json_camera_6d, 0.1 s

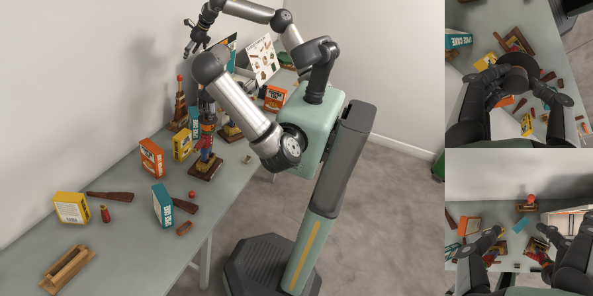R -157 -466 1513, -44 57 69, 44 -53 72, 62, tips 0 -41 145, 23 102 129, 0 39 147, -23 102 129. L -64 -147 1381, -7 78 63, 39 60 -70, 36, tips 0 23 143, 23 -20 145, 0 -30 146, -23 -19 144. Base. Camera 1095, 6 -77 -63
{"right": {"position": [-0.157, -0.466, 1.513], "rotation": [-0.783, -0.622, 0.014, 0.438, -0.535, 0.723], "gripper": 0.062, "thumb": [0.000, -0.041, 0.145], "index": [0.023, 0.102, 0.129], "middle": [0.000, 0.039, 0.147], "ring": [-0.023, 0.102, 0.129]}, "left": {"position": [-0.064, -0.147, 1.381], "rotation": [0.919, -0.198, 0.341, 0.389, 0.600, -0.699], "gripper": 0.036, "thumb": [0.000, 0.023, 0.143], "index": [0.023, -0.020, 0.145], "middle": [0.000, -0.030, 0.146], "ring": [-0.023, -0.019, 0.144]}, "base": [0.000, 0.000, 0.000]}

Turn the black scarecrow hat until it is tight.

{"right": {"position": [-0.157, -0.465, 1.514], "rotation": [-0.783, -0.622, 0.014, 0.438, -0.535, 0.723], "gripper": 0.062, "thumb": [0.000, -0.041, 0.145], "index": [0.023, 0.102, 0.129], "middle": [0.000, 0.039, 0.147], "ring": [-0.023, 0.102, 0.130]}, "left": {"position": [-0.065, -0.142, 1.385], "rotation": [0.996, 0.093, -0.016, -0.070, 0.621, -0.781], "gripper": 0.020, "thumb": [0.000, 0.004, 0.136], "index": [0.023, -0.013, 0.144], "middle": [0.000, -0.009, 0.142], "ring": [-0.023, -0.013, 0.143]}, "base": [0.000, 0.000, 0.000]}
